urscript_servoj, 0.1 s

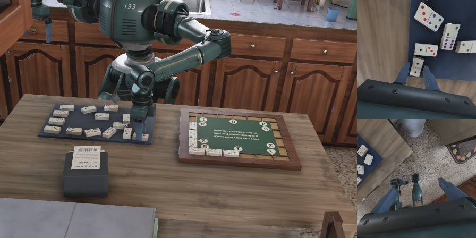R joints 120 53 -97 119 -66 97 -114, 364 -203 1063, 0 0 -100, 0 -100 0, 110. L joints 99 60 -110 92 -86 78 -39, 481 352 879, -1 0 -100, -94 -33 1, 35. Torso joints 352. Base. Camera 1523 1001 1647, -78 -38 -50, -48 88 7
servoj([2.1013, 0.9310, -1.6915, 2.0698, -1.1465, 1.6884, -1.9966]) # right
rq_move(0) # right
servoj([1.7345, 1.0421, -1.9230, 1.6102, -1.4925, 1.3630, -0.6854]) # left
rq_move(174) # left
set_torso([0.352])
set_base([0.000, 0.000, 0.0000])

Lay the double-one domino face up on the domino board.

servoj([1.7310, 1.0411, -1.9236, 1.6092, -1.4936, 1.3597, -0.6854]) # left
rq_move(221) # left
